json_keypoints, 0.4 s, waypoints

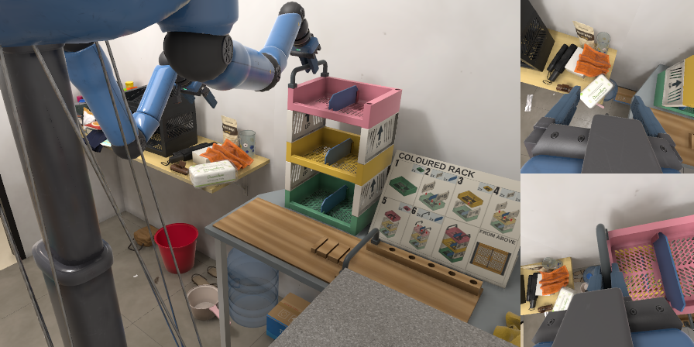R 808 33 1302, 57 1 -82, 2 -100 0, 17. L 593 362 1171, 64 9 -77, 14 -99 0, 94. Base. Camera -412 -775 1624, 68 58 -45, 65 -76 0
{"right": {"points": [738.7, 31.3, 1400.1, 807.3, 51.2, 1301.9, 808.0, 13.9, 1301.9]}, "left": {"points": [516.5, 351.2, 1262.8, 600.8, 305.1, 1171.0, 585.1, 418.0, 1170.7]}, "base": [0.0, 0.0, 0.000]}

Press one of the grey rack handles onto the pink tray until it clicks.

{"right": {"points": [737.3, 30.2, 1402.6, 806.5, 41.3, 1304.7, 807.0, 21.1, 1304.8]}, "left": {"points": [515.3, 351.0, 1263.4, 599.7, 305.0, 1171.7, 584.0, 417.9, 1171.4]}, "base": [-0.1, -0.1, 0.000]}
